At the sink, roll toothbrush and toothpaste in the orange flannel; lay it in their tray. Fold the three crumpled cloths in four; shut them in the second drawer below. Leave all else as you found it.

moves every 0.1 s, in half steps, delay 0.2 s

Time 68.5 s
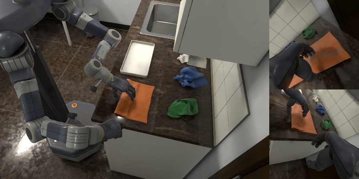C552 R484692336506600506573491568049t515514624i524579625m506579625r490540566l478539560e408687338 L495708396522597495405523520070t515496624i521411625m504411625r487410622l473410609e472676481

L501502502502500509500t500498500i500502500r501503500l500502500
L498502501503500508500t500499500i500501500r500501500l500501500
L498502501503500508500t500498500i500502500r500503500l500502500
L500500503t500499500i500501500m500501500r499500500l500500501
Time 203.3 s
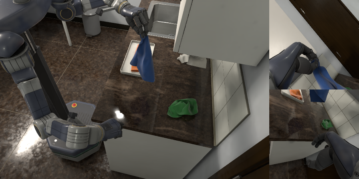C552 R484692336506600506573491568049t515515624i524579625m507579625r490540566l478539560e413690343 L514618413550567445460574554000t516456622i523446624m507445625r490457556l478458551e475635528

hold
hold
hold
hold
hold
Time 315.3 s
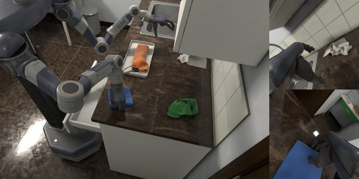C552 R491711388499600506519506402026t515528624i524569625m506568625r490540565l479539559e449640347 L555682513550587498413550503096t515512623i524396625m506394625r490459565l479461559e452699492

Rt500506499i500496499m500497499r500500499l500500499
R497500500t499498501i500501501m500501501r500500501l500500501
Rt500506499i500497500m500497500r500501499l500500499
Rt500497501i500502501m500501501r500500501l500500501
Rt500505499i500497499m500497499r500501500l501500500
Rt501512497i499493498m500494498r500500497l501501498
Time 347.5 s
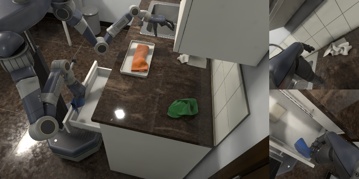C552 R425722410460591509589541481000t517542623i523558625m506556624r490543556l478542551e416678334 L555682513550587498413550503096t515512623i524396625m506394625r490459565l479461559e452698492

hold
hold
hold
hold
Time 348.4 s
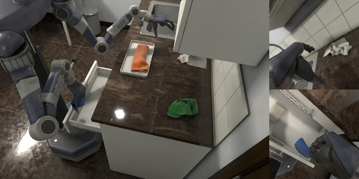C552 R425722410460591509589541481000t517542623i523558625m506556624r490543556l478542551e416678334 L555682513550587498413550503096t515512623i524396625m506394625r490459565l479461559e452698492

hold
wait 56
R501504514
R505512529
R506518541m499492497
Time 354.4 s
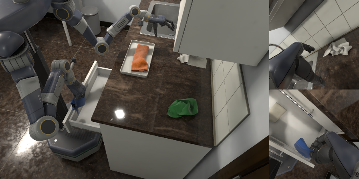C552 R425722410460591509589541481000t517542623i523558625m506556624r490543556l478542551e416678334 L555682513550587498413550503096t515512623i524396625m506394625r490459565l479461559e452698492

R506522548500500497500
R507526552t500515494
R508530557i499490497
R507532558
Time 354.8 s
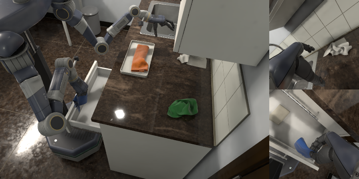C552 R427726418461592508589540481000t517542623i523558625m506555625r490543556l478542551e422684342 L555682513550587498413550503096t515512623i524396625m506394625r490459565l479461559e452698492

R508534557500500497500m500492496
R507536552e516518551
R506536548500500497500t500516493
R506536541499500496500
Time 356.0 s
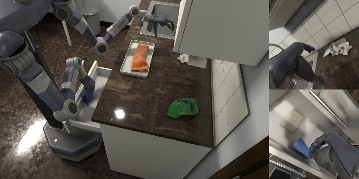C552 R431750444466594507592535481000t517542623i524557625m506555625r490543556l478542551e426697367 L555682513550587498413550503096t515512623i524396625m506394625r490459565l479461559e452698492

R516532495498500494500
R516532495498500494500
R519532495498500491500
R524532495498500491500
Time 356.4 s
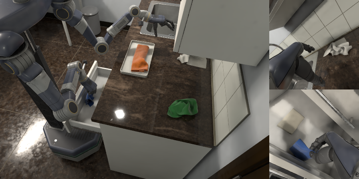C552 R434758443471595506593530480000t517542623i524557625m506555625r490543556l478542551e426697367 L555682513550587498413550503096t515512623i524396625m506394625r490459565l479461559e452698492

R525530493500500493500
R524528492500500493500
R522528493498500491500e507498502
R521526494498500491500e508498507
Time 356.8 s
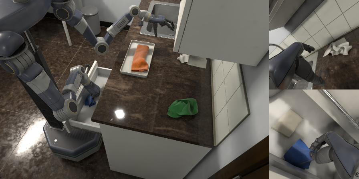C552 R439765442476597505595525480000t517542623i524557626m506555625r490543556l478542551e426697367 L555682513550587498413550503096t515512623i524396625m506394625r490459565l479461559e452698492

R522524496499500488500
R521522494499500488500
R519522495499500488500
R518520494497500490500
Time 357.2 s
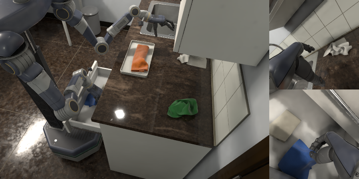C552 R445771441483598504596518480000t517542623i524557626m506555625r490543556l478542551e427697368 L555682513550587498413550503096t515512623i524396625m506394625r490459565l479461559e452698492

R515518496497500490500
R513516497499500488500
R512516496500500490500
R512514496498500491500
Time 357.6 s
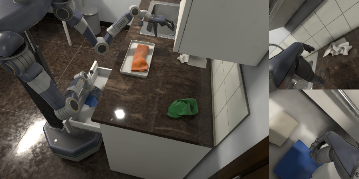C552 R449776440491600502597510480000t517542623i524557626m506555625r490543556l478542551e426698370 L555682513550587498413550503096t515512623i524396625m506394625r490459565l479461559e452698492

R512512496498500491500
R509508496500500493500
R505506496499500496500
R502504499
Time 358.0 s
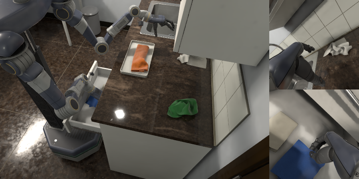C552 R453780439498600501598502479000t517542623i524557626m506555625r490543556l478542551e426698371 L555682513550587498413550503096t515512623i524396625m506394625r490459565l479461559e452698492

hold
hold
hold
hold
hold
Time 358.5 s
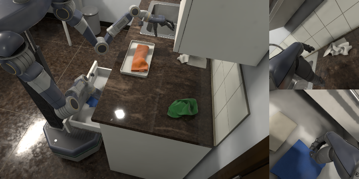C552 R454781439499600500598501479000t517542623i524557626m506555625r490543556l478542551e426699372 L555682513550587498413550503096t515512623i524396625m506394625r490459565l479461559e452698492

hold
hold
hold
R499498498499500498500
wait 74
R496490501
R491480502500500497500e508494497
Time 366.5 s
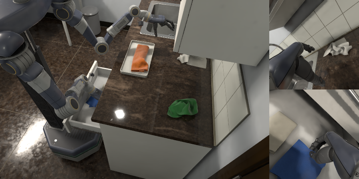C552 R454780439500600500598500479000t517542623i524557626m506555625r490543556l478542551e426699372 L555682513550587498413550503096t515512623i524396625m506394625r490459565l479461559e452698492

R488470501
R486464501500500497500
R484462502499500496500
R482462503499500496500
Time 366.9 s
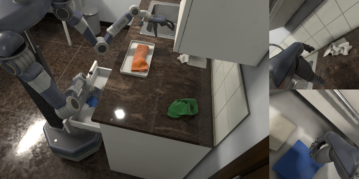C552 R452775439501600500598499479000t517542623i524557626m506555625r490543556l478542551e427698371 L555682513550587498413550503096t515512623i524396625m506394625r490459565l479461559e452698492

R480462503499500496500
R480464503
R478466504499500496500e505498504
R476466505499500496500e505498506
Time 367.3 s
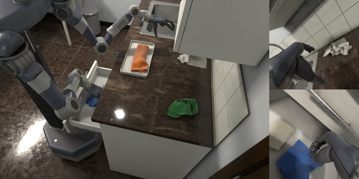C552 R449768440504600499598496479000t517542623i524557626m506555625r490543556l478542551e427698370 L555682513550587498413550503096t515512623i524396625m506394625r490459565l479461559e452698492

R475466504499500496500
R474466505499500496500
R474466505498500494500
R472468503498500494500
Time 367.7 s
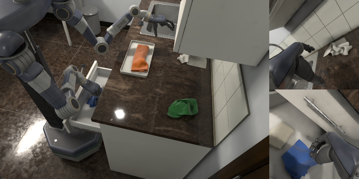C552 R444760441508600499598492479000t517542623i524557626m506555625r490543556l478542551e427697371 L555682513550587498413550503096t515512623i524396625m506394625r490459565l479461559e452698492

R469466506498500494500
R465464507498500494500
R464464505498500494500
R464466505500500493500
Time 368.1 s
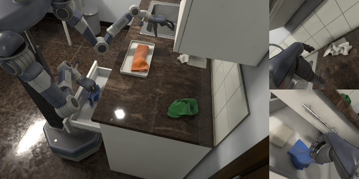C552 R437752442512599498597488479000t517542623i524557626m506555625r490543556l478542551e426699374 L555682513550587498413550503096t515512623i524396625m506394625r490459565l479461559e452698492

R469472506500500493500e496506521
R476480505
R487490503499500498500
hold
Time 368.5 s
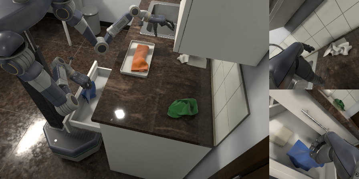C552 R431745444517599497596483480000t517542623i524557626m506555625r490543556l478542551e424701378 L555682513550587498413550503096t515512623i524396625m506394625r490459565l479461559e452698492

hold
hold
hold
hold
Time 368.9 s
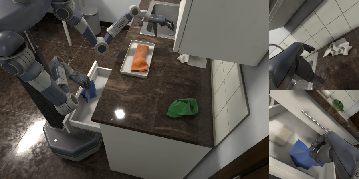C552 R430744444517598496596483480000t517542623i524557626m506555625r490543556l478542551e423702379 L555682513550587498413550503096t515512623i524396625m506394625r490459565l479461559e452698492

hold
hold
hold
hold
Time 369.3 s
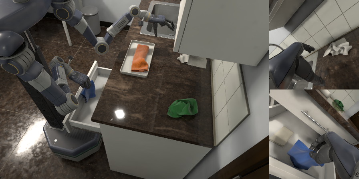C552 R430745444517598496596483480000t517542623i524557626m506555625r490543556l478542551e423702379 L555682513550587498413550503096t515512623i524396625m506394625r490459565l479461559e452698492

hold
hold
hold
hold
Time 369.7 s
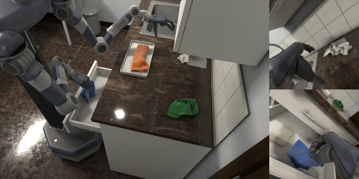C552 R430745444517598496596483480000t517542623i524557626m506555625r490543556l478542551e423702379 L555682513550587498413550503096t515512623i524396625m506394625r490459565l479461559e452698492

hold
hold
hold
hold
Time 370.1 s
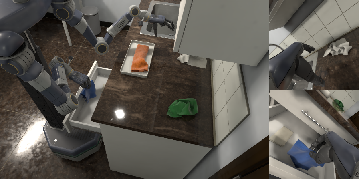C552 R430745444517598496596483480000t517542623i524557626m506555625r490543556l478542551e423702379 L555682513550587498413550503096t515512623i524396625m506394625r490459565l479461559e452698492

hold
hold
hold
hold
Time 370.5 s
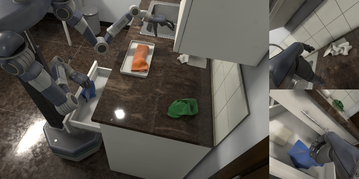C552 R430745444517598496596483480000t517542623i524557626m506555625r490543556l478542551e423702379 L555682513550587498413550503096t515512623i524396625m506394625r490459565l479461559e452698492

hold
hold
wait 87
Re491506494
Re469516486
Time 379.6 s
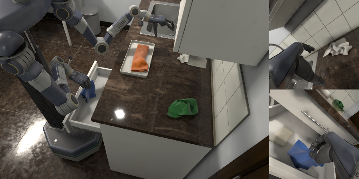C552 R430745444517598496596483480000t517542623i524557626m506555625r490543556l478542551e423702379 L555682513550587498413550503096t515512623i524396625m506394625r490459565l479461559e452698492

Re454520482
Re449518483
Re451516485
R497500500e453514488
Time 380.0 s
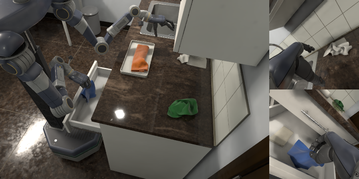C552 R430744444517599496596483480000t517542623i524557626m506555625r490543556l478542551e417704377 L555682513550587498413550503096t515512623i524396625m506394625r490459565l479461559e452698492

R497500500e456512491
Re458510492
Re462508494
Re466508495
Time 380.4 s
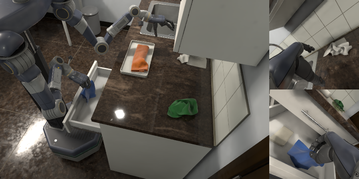C552 R430745444517598496596483480000t517542623i524557626m506555625r490543556l478542551e406708374 L555682513550587498413550503096t515512623i524396625m506394625r490459565l479461559e452698492

Re469506496
Re473504498
R498496497
R498490491500496503500
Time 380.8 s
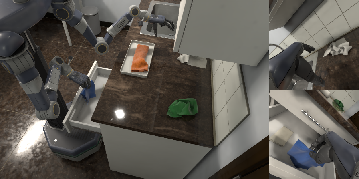C552 R430745444517598496596483480000t517542623i524557626m506555625r490543556l478542551e398709374 L555682513550587498413550503096t515512623i524396625m506394625r490459565l479461559e452698492

R499484486500490507500
R501480482502486509500
R502476476503484510500
R501474472501484512500
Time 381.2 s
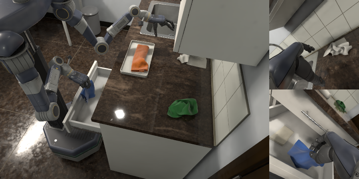C552 R430742442514599497598486485000t517542623i524557626m506555625r490543556l478542551e399709371 L555682513550587498413550503096t515512623i524396625m506394625r490459565l479461559e452698492

R501472472500482513500e520478454
R501470469501478514500e520474450
R502470466499478516500e523468445
R500472464498478514500e520464444
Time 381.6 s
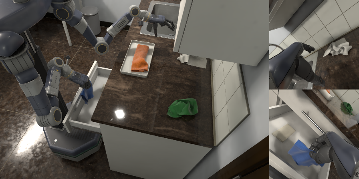C552 R430736436504600500600496498000t517542623i524557626m506555625r490543556l478542551e405704362 L555682513550587498413550503096t515512623i524396625m506394625r490459565l479461559e452698492

R500474464500476513500e513460442
R500476464500476513500e509458440
R500480464498476511500
R500486467498478511500
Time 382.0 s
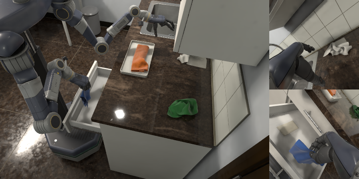C552 R430730428494600499598506516000t517542623i524557626m506555625r490543556l478542551e410696349 L555682513550587498413550503096t515512623i524396625m506394625r490459565l479461559e452698492

R500490467497480510500
R499494466496480508500
R499496466496478508500
R499498466496478508500
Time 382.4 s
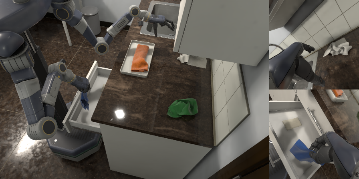C552 R431727421486599495594514532000t517542623i524557626m506555625r490543556l478542551e411686337 L555682513550587498413550503096t515512623i524396625m506394625r490459565l479461559e452698492

R499498466495478506500
R498498464495478506500
R498498464495476506500
R499498463496476505500
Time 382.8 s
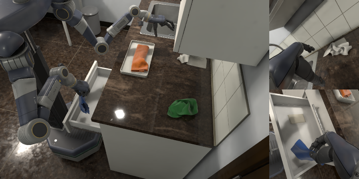C552 R430727414482598490587520545000t517542623i524557626m506555625r490543556l478542551e410674328 L555682513550587498413550503096t515512623i524396625m506394625r490459565l479461559e452698492

R498498461496478505500
R496500462495478506500
R496500462495476506500
R496498462496476505500
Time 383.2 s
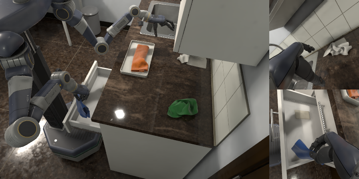C552 R430727404480596482575527561000t517542623i524557626m506555625r490543556l478542551e408659320 L555682513550587498413550503096t515512623i524396625m506394625r490459565l479461559e452698492

R498498464496478505500
R498500464496478505500
R498500464498478504500e504432499 Le500500500
R497500467497478502500e506436501
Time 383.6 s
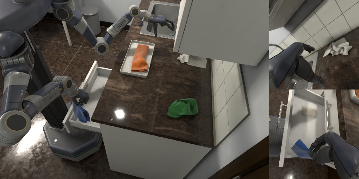C552 R430726396480595476563531571000t517542623i524557626m506555625r490543556l478542551e408644317 L555682513550587498413550503096t515512623i524396625m506394625r490459565l479461559e452698492

R499502468497478502500e509444506
R497506467497478502500
R499510466498478501500
R498518464498478501500e493482500
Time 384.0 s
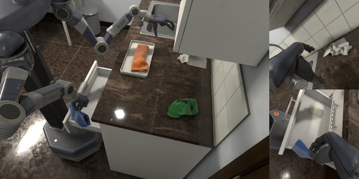C552 R430727387482594470548535581000t517542623i524557626m506555625r490543556l478542551e408630317 L555682513550587498413550503096t515512623i524396625m506394625r490459565l479461559e452698492

R498524464498478501500e484504495
R496530465498478501500e481516492
R499534468497478500500e484526492
R498536471497480500500e484532492
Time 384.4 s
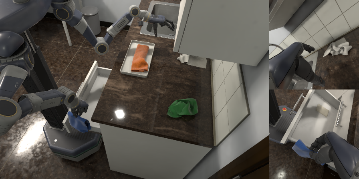C552 R430731379487593466533536587000t517542623i524557625m506555625r490543556l478542551e407626317 L555682513550587498413550503096t515512623i524396625m506394625r490459565l479461559e452698492

R497534477498484501500e481536492
R499532486500488500500e480542493
R499532496e479550496
R501528512499498498500e484560499
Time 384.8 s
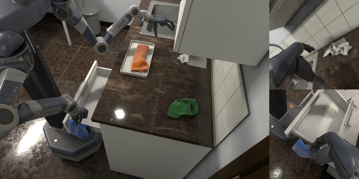C552 R430739373491593464521537590000t517542623i524557625m506555625r490543556l478542551e402633315 L555682513550587498413550503096t515512623i524396625m506394625r490459565l479461559e452698492

R503524528e494562502
R508522544e520562513
R510524553e533560517
R511526557
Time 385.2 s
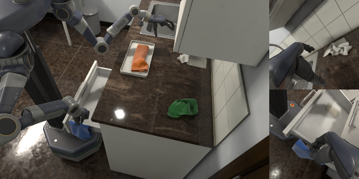C552 R431746377492593464520537591000t517542623i524557626m506555625r490543556l478542551e399645315 L555682513550587498413550503096t515512623i524396625m506394625r490459565l479461559e452698492

R510526556
R509528551
R508530547
R507530545
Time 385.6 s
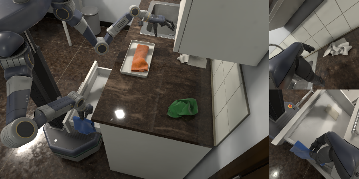C552 R434751388492593463520537591000t517542623i524557625m506555625r490543556l478542551e406658320 L555682513550587498413550503096t515512623i524396625m506394625r490459565l479461559e452698492

R506532544
R507532542
R506530538
R505532534503500500500
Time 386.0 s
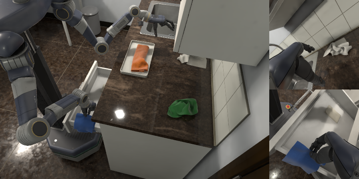C552 R436759399492593463520538591000t517542623i524557625m506555625r490543556l478542551e412669326 L555682513550587498413550503096t515512623i524396625m506394625r490459565l479461559e452698492

R505534529504500499500
R503534528508500497500
R503530523508500497500
R501524517508498497500
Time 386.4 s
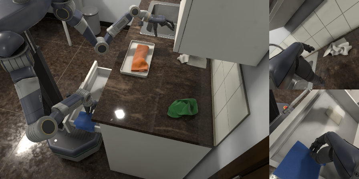C552 R437766406492593465520536591000t517542623i524557626m506555625r490543556l478542551e415677332 L555682513550587498413550503096t515512623i524396625m506394625r490459565l479461559e452698492

R501516512506498498500
R501508504
hold
hold
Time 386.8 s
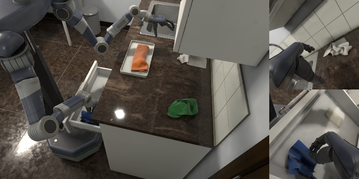C552 R438771409494595469519531593000t517542623i524557626m506555625r490543556l478542551e415681335 L555682513550587498413550503096t515512623i524396625m506394625r490459565l479461559e452698492

R497498500
hold
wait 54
R499506506504500499500
R501512512509500498500
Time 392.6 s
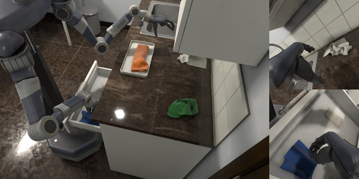C552 R438771410494595470519531593000t517542623i524557626m506555625r490543556l478542551e415681335 L555682513550587498413550503096t515512623i524396625m506394625r490459565l479461559e452698492

R502516516510500497500
R502518519513500497500
R503520520513500497500
R502518519513500497500
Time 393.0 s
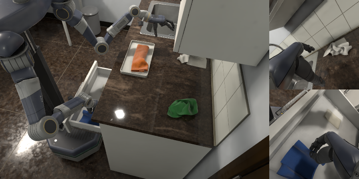C552 R439774413495597476520525595000t517542623i524557626m506555625r490543556l478542551e414682336 L555682513550587498413550503096t515512623i524396625m506394625r490459565l479461559e452698492

R501514517513500497500
R501512514513500497500
R501510514513500497500
R501508512512500496500
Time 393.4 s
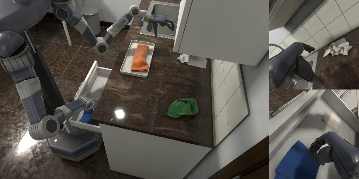C552 R440778417496599486520515597000t517542623i524557626m506555625r490543556l478542551e414684337 L555682513550587498413550503096t515512623i524396625m506394625r490459565l479461559e452698492

R500506510510500497500
R499504506506500498500
R500502503503500498500
hold
